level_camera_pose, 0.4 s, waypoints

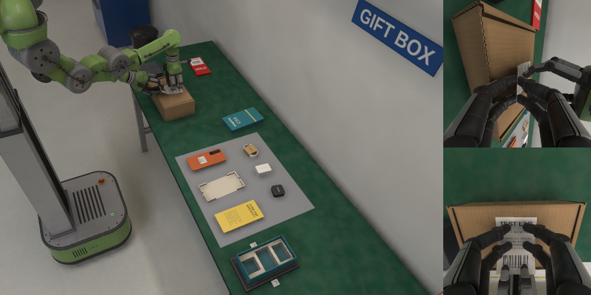R -179 1026 1366, 0 100 0, 46 0 -89, 19, tips 18 -17 147, 18 17 146, -18 17 147, -18 -17 147. L -245 1021 1339, 75 56 35, 51 -83 23, 0, tips 18 5 145, 18 -6 146, -18 -5 145, -18 5 146. Base. Camera 1133, 4 73 68, 100 -5 0
R455756592500600500546500411019t500500500i500500500m500500500r500500500 L439755585575556535551417523000t500500500i500500500m500500500r500500500 B500500500

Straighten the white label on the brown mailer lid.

R455760592501600500546500411019t500501500 L439755585572560534555420525000t500501500i500498500m500498501r500501500
